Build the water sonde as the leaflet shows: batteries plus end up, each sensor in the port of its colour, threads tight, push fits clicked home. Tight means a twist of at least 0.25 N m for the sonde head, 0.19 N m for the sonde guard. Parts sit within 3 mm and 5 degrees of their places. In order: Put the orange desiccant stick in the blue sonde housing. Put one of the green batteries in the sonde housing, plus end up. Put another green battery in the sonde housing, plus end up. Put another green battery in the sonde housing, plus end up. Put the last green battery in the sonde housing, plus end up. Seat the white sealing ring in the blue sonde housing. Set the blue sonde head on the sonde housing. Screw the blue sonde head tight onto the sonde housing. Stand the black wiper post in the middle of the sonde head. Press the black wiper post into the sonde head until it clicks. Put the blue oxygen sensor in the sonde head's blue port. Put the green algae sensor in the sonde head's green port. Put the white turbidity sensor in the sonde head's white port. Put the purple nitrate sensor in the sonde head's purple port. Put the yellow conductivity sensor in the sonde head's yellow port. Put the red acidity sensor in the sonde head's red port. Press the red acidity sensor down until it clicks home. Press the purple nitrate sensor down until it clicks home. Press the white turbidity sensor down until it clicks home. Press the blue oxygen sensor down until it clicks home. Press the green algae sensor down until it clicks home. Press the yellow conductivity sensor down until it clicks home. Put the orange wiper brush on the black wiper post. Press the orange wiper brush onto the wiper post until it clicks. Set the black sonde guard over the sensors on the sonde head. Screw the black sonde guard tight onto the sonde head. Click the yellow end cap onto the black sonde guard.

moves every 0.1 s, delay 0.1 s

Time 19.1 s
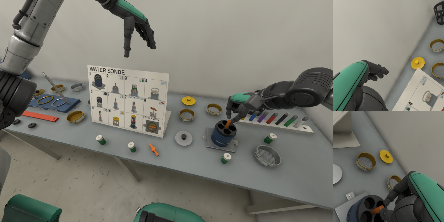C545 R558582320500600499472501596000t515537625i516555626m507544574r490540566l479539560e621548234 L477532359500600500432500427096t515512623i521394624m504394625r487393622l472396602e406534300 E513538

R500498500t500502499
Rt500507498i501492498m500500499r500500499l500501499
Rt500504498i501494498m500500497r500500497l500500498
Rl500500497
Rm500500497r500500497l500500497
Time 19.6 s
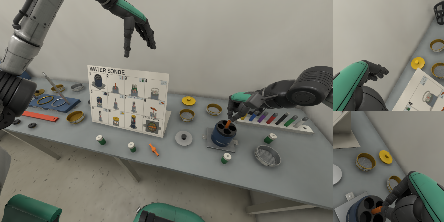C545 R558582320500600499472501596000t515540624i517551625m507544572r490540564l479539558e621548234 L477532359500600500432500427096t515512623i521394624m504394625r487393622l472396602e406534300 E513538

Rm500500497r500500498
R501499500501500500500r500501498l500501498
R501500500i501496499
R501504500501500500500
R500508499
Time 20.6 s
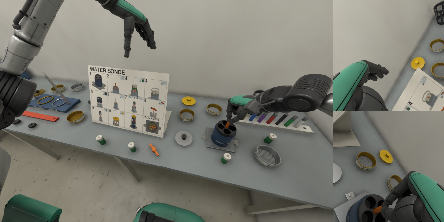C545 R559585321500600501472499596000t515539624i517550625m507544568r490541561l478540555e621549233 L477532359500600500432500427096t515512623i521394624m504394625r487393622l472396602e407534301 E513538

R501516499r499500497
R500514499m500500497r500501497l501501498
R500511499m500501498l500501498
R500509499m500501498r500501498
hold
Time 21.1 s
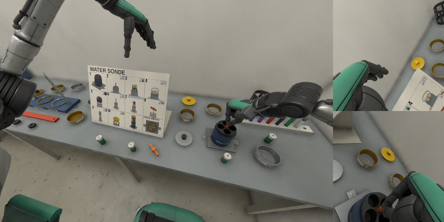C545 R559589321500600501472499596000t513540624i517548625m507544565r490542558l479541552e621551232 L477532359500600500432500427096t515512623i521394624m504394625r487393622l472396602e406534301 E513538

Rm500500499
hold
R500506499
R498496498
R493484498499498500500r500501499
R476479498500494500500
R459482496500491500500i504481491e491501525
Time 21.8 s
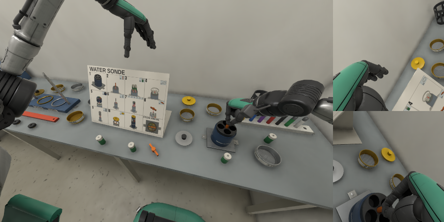C545 R557587320500600500471500596000t513541624i517549625m507545563r490543556l478542551e621550233 L477532359500600500432500427096t515512623i521394624m504394625r487393622l472396602e406534300 E513538

R448490494500489500500t504512495i502490495m500500502r500499502l501499501e487504531
R446496494500488500500t502494499i499509500m500499507r500499504l500499503
R446500494500488501500t502482501i498521501m500500508r500496507l500498504
R446502495500488501500t501481501i498521501r500498507
R446503495500488500500m500500502r500499505l500500502
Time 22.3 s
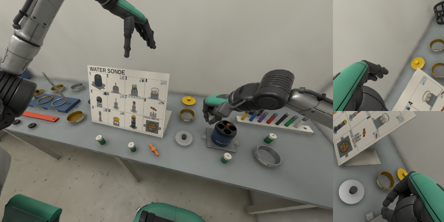C545 R534582317500600500454500589001t515535623i516557625m507544569r490541560l478540554e614553248 L477532359500600500432500427096t515512623i521394624m504394625r487393622l472396602e406534300 E513538

R446505494500487500500m499500502r500501503l501500502
R446506494500488500500r500500502e471506530
R446507494500488501500m500500502l500500502
R447508494500488501500l500500502
R447509494500488501500m500499501
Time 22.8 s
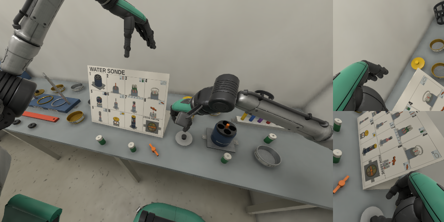C545 R506585315500600500436500577022t515521624i515572626m506544573r490540566l478540557e599557264 L477532359500600500432500427096t515512623i521394624m504394625r487393622l472396602e406534300 E513538

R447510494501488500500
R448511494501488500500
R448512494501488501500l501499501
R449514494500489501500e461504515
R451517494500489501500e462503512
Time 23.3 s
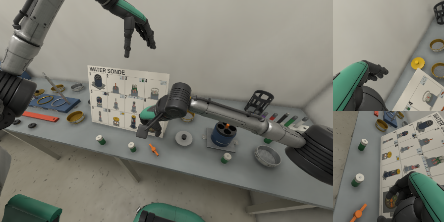C545 R477591312500600500420500560022t515521624i515572626m506543574r490540566l479539559e575561277 L477532359500600500432500427096t515512623i521394624m504394625r487393622l472396602e406534300 E513538

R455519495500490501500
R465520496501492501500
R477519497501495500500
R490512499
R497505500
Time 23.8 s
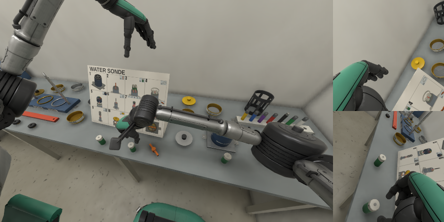C545 R459600310501600500413501548022t515521624i515572626m506543574r490540566l479539560e563563279 L477532359500600500432500427096t515512623i521394624m504394625r487393622l472396602e407534300 E513538

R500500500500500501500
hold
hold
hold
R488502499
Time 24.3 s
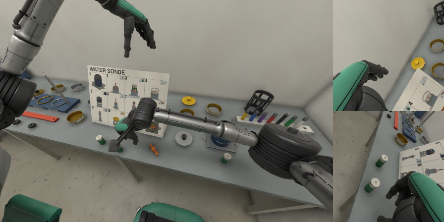C545 R458601310500600500412500548022t515521624i515572626m506543574r490540566l479539560e562564279 L477532359500600500432500427096t515512623i521394624m504394625r487393622l472396602e406534300 E513538

R475504498e478493505
R464507497e469488507
R464510498e469492504
R476517498e478502499
R490521498500500501500t500502500i500496499e491508496
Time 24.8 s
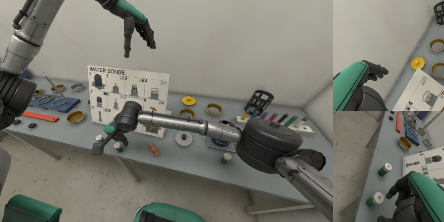C545 R446604309500600500412500548022t515521624i515572626m506543574r490540566l479539560e551561281 L477532359500600500432500427096t515512623i521394624m504394625r487393622l472396602e406534300 E513538

R499515500t500505500i500494499
R501506499500499501500i500495500
Rt500504500i500496500
R500500500500501500500t500504500i500496500
Ri500495500
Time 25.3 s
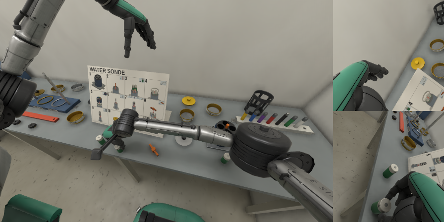C545 R444610309499600500412499547014t515526624i515567625m506543574r490540566l479539560e549563280 L477532359500600500432500427096t515512623i521394624m504394625r487393622l472396602e406534300 E513538

Rt500504500i499500500
Rt500503499i500496499
Rt501509498i502489497m500500498r500500497l500500498
R501497500t501514496i503483495m500500497
R507488501500501500500t502515495m500500497r500500497l501500497
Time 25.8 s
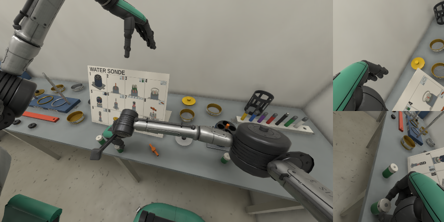C545 R444610309499600500413500548011t515528624i515565625m506543573r490540566l479539559e549563280 L477532359500600500432500427096t515512623i521394624m504394625r487393622l472396602e406534300 E513538

R515477502500503500500t501517495i502483495m500500497r500500497
R529472503500506500500m500500497r500500497l501501497e528485506
R541472504500508500500m500500497r500500497e538483504
R549475506500510500500t502517495i503483494m500500497r500500497l500500498e543486500
R550477506499510500500m500500497r500500497l500500498e543490496
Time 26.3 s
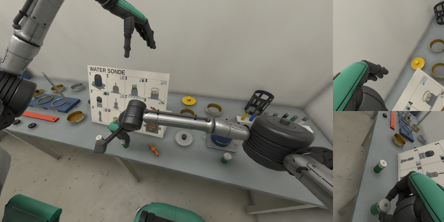C545 R457599310499600500417499556010t515529624i515563626m506544568r490540560l479540554e564557281 L477532359500600500432500427096t515512623i521394624m504394625r487393622l472396602e406534300 E513538

R551480506499510499500
R552481505499510499500m500500497r500501498l500501498
R553482506500511499500
R553483506500511500500
R553484506499511499500m500501499r499501499l500501499
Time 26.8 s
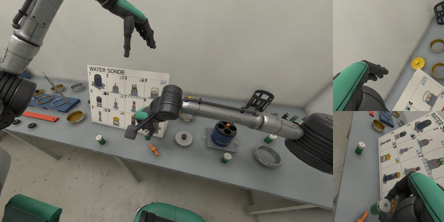C545 R480590313499600500428499569010t515529624i515563625m506544564r491540557l479540552e581554277 L477532359500600500432500427096t515512623i521394624m504394625r487393622l472396602e406534300 E513538

R553484506499511499500e538489479
R553485506500511499500e537488477
R554486506500511500500r500502499l500501500e536489474
R554488506499511500500
R554488507499511499500
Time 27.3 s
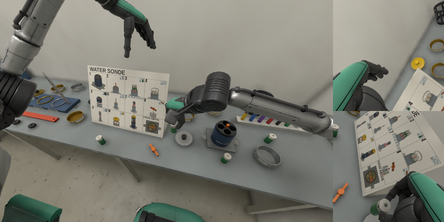C545 R507582316499600501442499582010t515529624i515563625m506545563r490542556l478542551e601550266 L477532359500600500432500427096t515512623i521394624m504394625r487393622l472396602e406534300 E513538

R553489507500511499500
R553489506500511499500
R554491505500511500500
R554494506499511500500
R553499506499510500500e518491468
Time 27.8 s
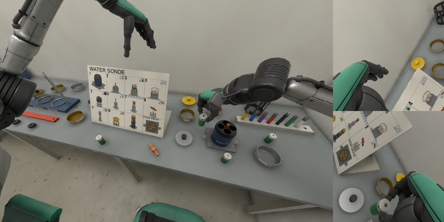C545 R534577319499600500459499591010t515529624i515563625m506545563r490543556l478542551e614546250 L477532359500600500432500427096t515512623i521394624m504394625r487393622l472396602e406534300 E513538

R548505506500510499500
R532514503500507499500
R514521501
R503516500
hold
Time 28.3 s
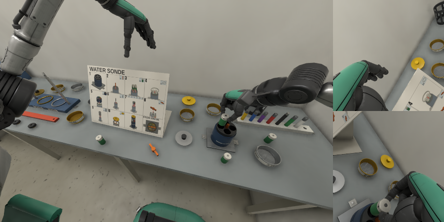C545 R553582321499600500472500596010t515529624i515563625m506545563r490543556l478542551e620545237 L477532359500600500432500427096t515512623i521394624m504394625r487393622l472396602e406534300 E513538

hold
hold
hold
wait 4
R501501500499500501500
R502503501498500501500
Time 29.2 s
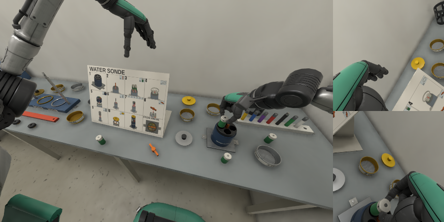C545 R553583321500600500472500596010t515529624i515563625m506545563r490543556l478542551e620545237 L477532359500600500432500427096t515512623i521394624m504394625r487393622l472396602e406534300 E513538

R502505501
R501505501
R500505500
R500505500
R500506500
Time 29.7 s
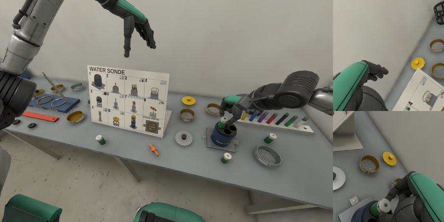C545 R554585322499600498472502596010t515529624i515563625m506545563r490543556l478542551e620546237 L477532359500600500432500427096t515512623i521394624m504394625r487393622l472396602e406534300 E513538

R500506500t503517495
R500505500
R500505499
R500506499
R499506499
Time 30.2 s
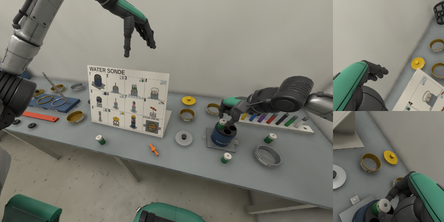C545 R554588322499600498472502596010t516529624i515563625m506545563r490543556l478542551e620547237 L477532359500600500432500427096t515512623i521394624m504394625r487393622l472396602e406534300 E513538

R500506500
R500506500
R500505500
R499505499
R499504499
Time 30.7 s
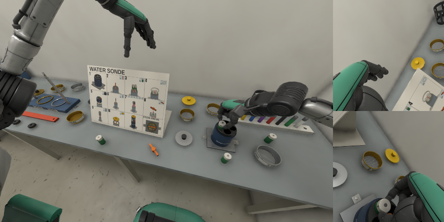C545 R554591322499600498472502596010t516529624i515563625m506545563r490543556l478542551e620548237 L477532359500600500432500427096t515512623i521394624m504394625r487393622l472396602e406534300 E513538

hold
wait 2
Rt501509498i501492498
R500500500500499500500t501500500i500499500
Rt500499500i500501500
R500498500500501500500t500498500i500501500
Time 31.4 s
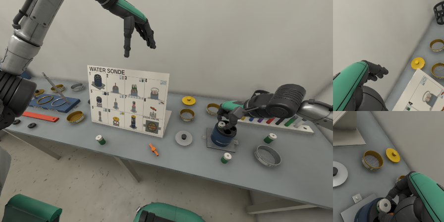C545 R554593322499600498471502596011t515528624i515564626m506545563r490543556l478542551e620549236 L477532359500600500432500427096t515512623i521394624m504394625r487393622l472396602e406534300 E513538

R500486499501502500500t500498500i500502500
R504474499502503499500t500498500i500502500
R519473499502511499500t500497500i500503500
R536480498500521499500t500499500m500499505r500499502l500500502
R547490496500528500500t500497500i500505500m500500506r500498506l501498505
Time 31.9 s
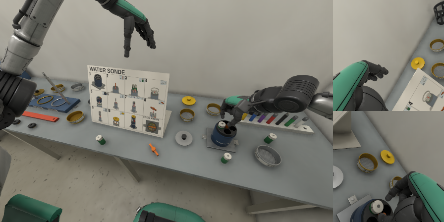C545 R557585321499600500478500597016t515525624i515567626m506545563r490543556l478542551e621546235 L477532359500600500432500427096t515512623i521394624m504394625r487393622l472396602e406534300 E513538

R550498496500531500500t500497500m500500506r500499504l501497505e507490479
R551505496499531499500m500498504l501498505
R550507496499531499500m500499504r500498503l500500503
R550511496500531499500r500498504l500500502
R551513496500531499500m500500502l500500502
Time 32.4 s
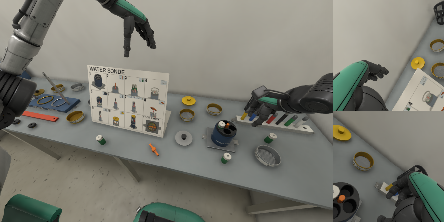C545 R581584319499600499529501596021t515522624i515572626m506543571r490541561l479540558e624542225 L477532359500600500432500427096t515512623i521394624m504394625r487393622l472396602e406534300 E513538

R550516496500530499500m500501502r500500502
R549518496500530499500
R546521496499528500500r500501501
R541524497499525500500r500501501
R530524498500519499500
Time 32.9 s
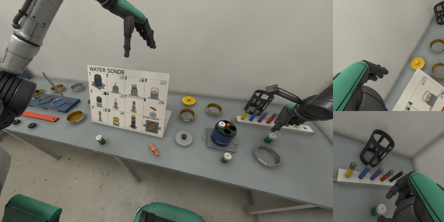C545 R606593318499600500574501568022t515521624i515573626m507544574r490540565l478539560e624543222 L477532359500600500432500427096t515512623i521394624m504394625r487393622l472396602e406534300 E513538

R518522498500512499500
R508514499500505499500
hold
hold
hold
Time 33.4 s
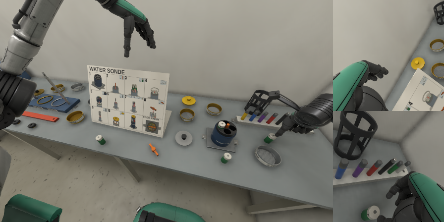C545 R615601317499600500585501552022t515521624i515573626m507544574r490540566l479540560e624546223 L477532359500600500432500427096t515512623i521394624m504394625r487393622l472396602e406534300 E513538

R493506499
R488513499e499502504
R489519499e498503506
R496518501t500502500i500496499
R500513500t500504500i500493499
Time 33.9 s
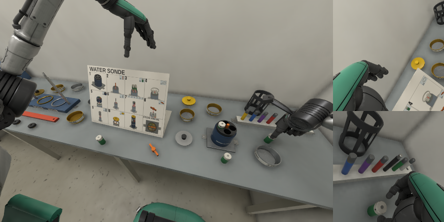C545 R612606317500600500585500552022t515521624i515573626m507544574r490540566l479540560e624547224 L477532359500600500432500427096t515512623i521394624m504394625r487393622l472396602e406534300 E513538

Rt500504500i500494500
Rt500504500i500496500
Rt500503500i500496500
Rt500503500i500495500
Rt500504500i499500500
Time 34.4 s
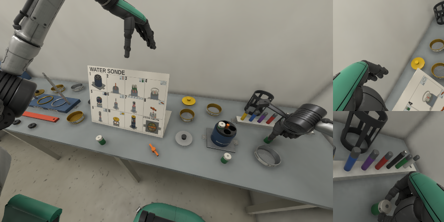C545 R612610317500600500585500552014t515526624i515566625m507544574r490540566l479540560e623548225 L477532359500600500432500427096t515512623i521394624m504394625r487393622l472396602e406534300 E513538

Rt500505499i501495499
Rt501511497i502488496m500500497r500500497l500500498
R499497500t501515495i503482494l501500497
R496486500500498500500m500500497r500500497
R490473500500494500500t501517496i502483495m500500497r500500497l501501498
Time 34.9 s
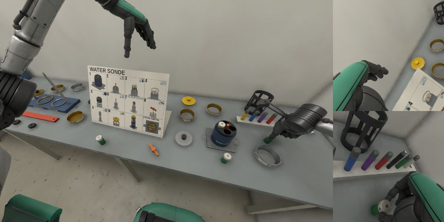C545 R612609317500600500585500552011t515528624i515564625m507544571r490540563l479540557e623547225 L477532359500600500432500427096t515512623i521394624m504394625r487393622l472396602e406534300 E513538

R479464500500487500500m500500497r500500497l500500498
R469461501500481500500m500500497r500500497l500500498
R461462502500476500500
R458465502500474500500i503483494m500500497r500501497l500501498
R456468501500472501500
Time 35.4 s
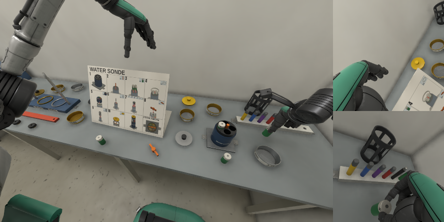C545 R600593318500600500570500572010t515529624i515564625m507544568r490540560l479540555e624544223 L477532359500600500432500427096t515512623i521394624m504394625r487393622l472396602e406534300 E513538

R454469501500471501500m500500497l500501498
R452472502500470501500t502517495m500500497r499501498l500501498
R451476502500469501500e498495513
R451485502500469501500
R456495501500472501500m500501499r500502499l500500499
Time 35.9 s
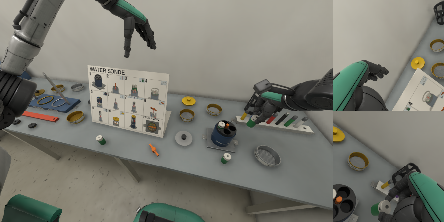C545 R577578318500600500525500597011t515528625i515563625m507544563r490542556l478542552e624542227 L477532359500600500432500427096t515512623i521394624m504394625r487393622l472396602e406534300 E513538

R471511500500482501500
R487520500500492500500
R497517499
hold
hold
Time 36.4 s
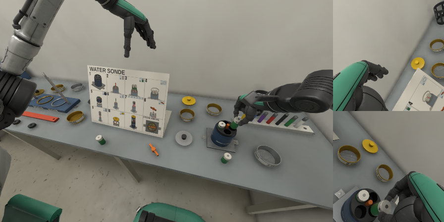C545 R564582318501600500497500600011t515528625i515563625m507545562r490543556l478542551e623544231 L477532359500600500432500427096t515512623i521394624m504394625r487393622l472396602e406534300 E513538

hold
R500501501
R500503501498500500500
R500505502497500500500
R501505502
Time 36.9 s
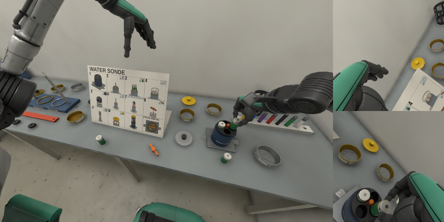C545 R564583319500600498498502600011t515528625i515563625m507545562r490543556l478542551e622544231 L477532359500600500432500427096t515512623i521394624m504394625r487393622l472396602e406534300 E513538

R501505501
R501505500
R500505500
R500506500
R500506500
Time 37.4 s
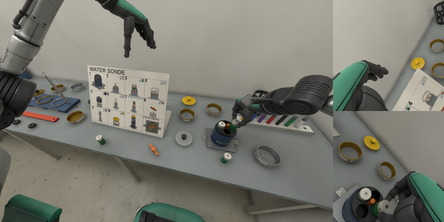C545 R564586319500600497498503600011t515528625i515563625m507545562r490543556l478542551e622545232 L477532359500600500432500427096t515512623i521394624m504394625r487393622l472396602e406534300 E513538

R500506499
R500505499
R500505500
R500505500
R500506500
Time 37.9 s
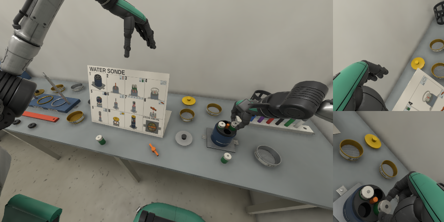C545 R564590319500600497498503600011t515528625i515563625m507545562r490543556l478542551e622546232 L477532359500600500432500427096t515512623i521394624m504394625r487393622l472396602e406534300 E513538

R500506499
R500506500
R500505500
R500504500
hold
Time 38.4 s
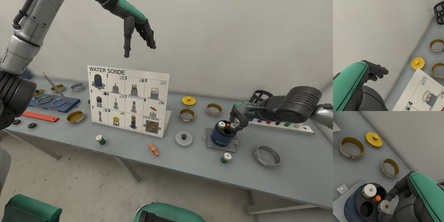C545 R564592319500600497498503600011t515528625i515563625m507545562r490543556l478542551e622547231 L477532359500600500432500427096t515512623i521394624m504394625r487393622l472396602e406534300 E513538

hold
hold
Li499500500m500507500r500502500
Li497500500m500533494r500520501l501508504
Li495500500m501555473r501551487l503537506
Li495500500m502550457r502562457l507561486
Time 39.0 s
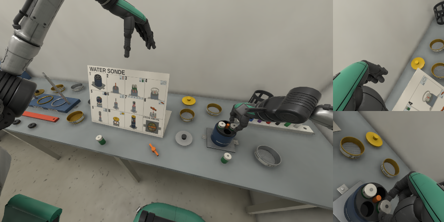C545 R564592319500600497498503600011t515528625i515563625m507545562r490543556l478542551e622547231 L477532359500600500432500427091t515512623i519394624m504418622r488407623l472401605e406534300 E513538

Lm502526462r502540448l506552460
Lm501508479r502514464l504525456
Lr501501487
Lm500500494
Lm500500496r500499496l500500495
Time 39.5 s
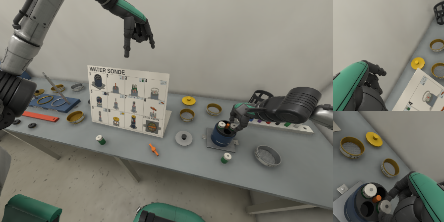C545 R564592319500600497498503600011t515528625i515563625m507545562r490543556l478542551e622547231 L477532359500600500432500427072t515512623i515395624m506457578r490460570l479462564e406534300 E513538

Lr500500498l500500498
Lr500500498l500500498
Rt501511497i502490497 L503499498500502500500t500496501i500509502r500500499l500499499
R500501500500499499500t500503499i500497499 L512499491500507500500t500491502i500515502
Rt500499500i500501500 L523501482500512500500t500489501i500516501
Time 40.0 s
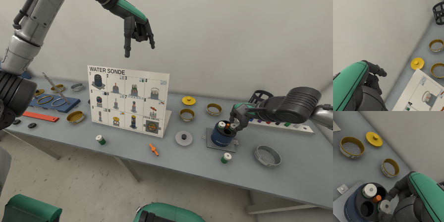C545 R564592319500600497498503600011t515528624i516564625m507545562r490543556l478542551e622547231 L477532358500600500430500428067t515510624i515400625m506457574r490460566l478461560e407534300 E513538

R500500500500500500500t500498500i500501500 L533510475500518500500t500487500i500511500
R500496499t500498500i500501500 L538518471500521500500t500490500i500511500
R501484499502501501500t500498500i500502500 L540524470500522500500t500489500i500512500
R504469499503500500500t500497500i500504500 L539526470500522500500t500488500i500511500
R509457498502500500500i500503500m500500501r500499501l500500501 L538529470499522500500t500490500i500505500
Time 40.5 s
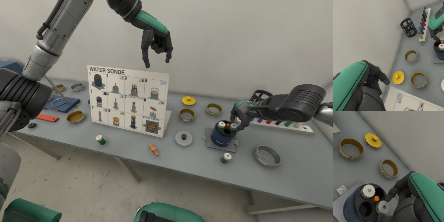C545 R565589319500600499498501600016t515525624i515567625m507545562r490543556l478542551e622546231 L494539345500600501411500455038t515492625i515422626m506457574r490460566l478461560e411539303 E513538

R514452497m500499505r500498504l500499504e504481493 L538529470499522500500t500490500i500504500
R517450497m500498507l500499503 L538530471500521500500t500494499i501510498m500500499r500500499
R517449497m499498508r500499506l501498505 L538530471500521499500t500502500i500501500m500499500r499500500
R517449496500500500500t500501500m499500506l501500503 L537532471499521499500t500499500i500499500r499500500e520515505
R517448496m500501504r500500502l500501503 L537531472499521500500t501485497i501512497m500500499r500500499l501500499
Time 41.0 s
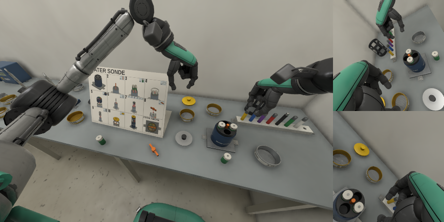C545 R573562317500600500498500600018t515523624i515570626m506543571r490541562l478540556e624537227 L516556328500600500400500495026t515483624i515428625m506456574r490460566l478461560e422549306 E513538

R517449497m500500502r500500502l500500502 L537531472500520500500t500499500i499500500m500501500r501500500l501500500
R517449497m500500502r500500502 L536532472500520500500t499501501i499497501m500500501
R516451496r500500502 L536533472500520499500t499505501m500500501
R515454496r500500502l501500501e498487507 L535533473500520499500
R512462497l501500501e498487506 L535534473500520500500
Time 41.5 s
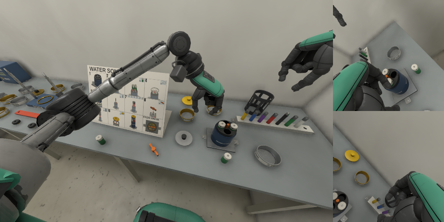C545 R580539315500600500497500600017t515524624i515570626m506543574r490541565l478540558e624533229 L532571315500600500404500527021t515479624i515428626m506457574r491460566l479461560e433554307 E513538

R509473498r500499501 L535535473500519500500
R505487499l500499501 L535536473500519499500
R502495500 L533536474500519499500
L531537475500518500500
L528535478500515500500
